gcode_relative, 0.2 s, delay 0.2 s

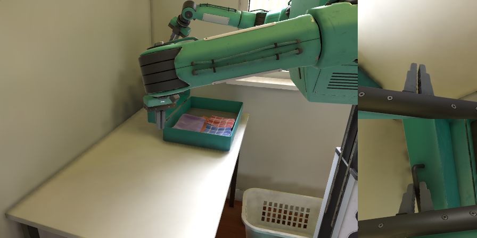R 640 -689 1246, 49 -42 -77, -81 13 -58, 10. L 568 -79 1013, 3 -4 -100, 81 59 0, 4. Base. Camera 338 829 1443, 16 -90 -40, -98 -17 1

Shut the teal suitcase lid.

T1 G91 G1 X-21.2 Y3.4 Z-0.6 A-0.2 B-0.4 C0.3 S8.6
T2 G91 G1 X0.0 Y0.0 Z0.0 A0.0 B0.0 C0.0 S7.0
